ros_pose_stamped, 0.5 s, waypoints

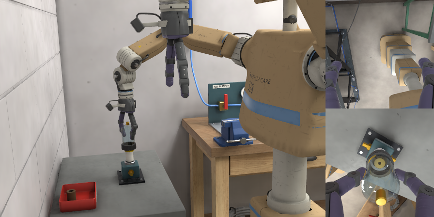R 444 -461 1038, 0 0 -100, 43 -90 0, 42, tips 0 -29 145, 0 30 146. L 394 246 1334, 0 0 -100, 0 -100 0, 126, tips 0 75 146, 0 -74 147. Base. Camera 560 1031 1457, -17 -96 -21, -98 18 -4
right_pose: {position: {x: 0.4438, y: -0.4611, z: 1.0377}, orientation: {x: -0.976, y: -0.219, z: 0.000, w: 0.000}}
right_gripper: {position: 0.0421}
right_thumb: {thumb_x: 0.0000, thumb_y: -0.0289, thumb_z: 0.1450}
right_index: {index_x: 0.0000, index_y: 0.0298, index_z: 0.1459}
left_pose: {position: {x: 0.3937, y: 0.2460, z: 1.3338}, orientation: {x: -1.000, y: 0.000, z: 0.001, w: 0.001}}
left_gripper: {position: 0.1261}
left_thumb: {thumb_x: 0.0000, thumb_y: 0.0746, thumb_z: 0.1460}
left_index: {index_x: 0.0000, index_y: -0.0741, index_z: 0.1465}
base: {forward: 0.0000, left: 0.0000, turn_left: 0.000}

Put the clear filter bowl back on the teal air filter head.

right_pose: {position: {x: 0.4437, y: -0.4604, z: 0.9920}, orientation: {x: -0.975, y: -0.223, z: 0.000, w: 0.000}}
right_gripper: {position: 0.0274}
right_thumb: {thumb_x: 0.0000, thumb_y: 0.0053, thumb_z: 0.1304}
right_index: {index_x: 0.0000, index_y: -0.0195, index_z: 0.1199}
left_pose: {position: {x: 0.3938, y: 0.2459, z: 1.3338}, orientation: {x: -1.000, y: 0.000, z: 0.001, w: 0.000}}
